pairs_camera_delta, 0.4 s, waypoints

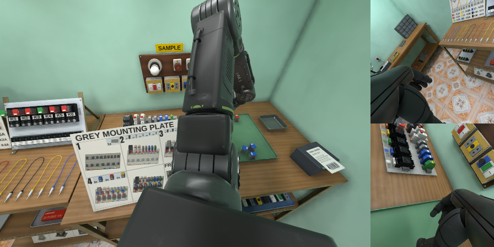R 166 -17 704, 9 79 61, -71 -37 59, 26, tips 13 12 104, 13 66 105, 5 36 62, -8 34 56, -18 33 49. L -507 324 10, 0 73 68, 97 18 -19, 81, tips 13 10 103, 18 -89 104, 3 -90 105, -11 -90 102, -24 -88 86. Base. Head -75 43. Camera 1405, 0 -73 -68

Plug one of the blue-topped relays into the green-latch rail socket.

R: position x=+147 y=+66 z=-33 rotation rx=-2.8 ry=+16.5 rz=+12.5 grip=+1 thumb thumb_x=+0 thumb_y=+0 thumb_z=+0 middle middle_x=+0 middle_y=+0 middle_z=+0 ring ring_x=+0 ring_y=+0 ring_z=+0 little little_x=+0 little_y=+0 little_z=+0 | L: position x=+0 y=+0 z=+0 rotation rx=+0.1 ry=+0.0 rz=+0.0 | base forward=+0 left=+0 turn_left=+0.0
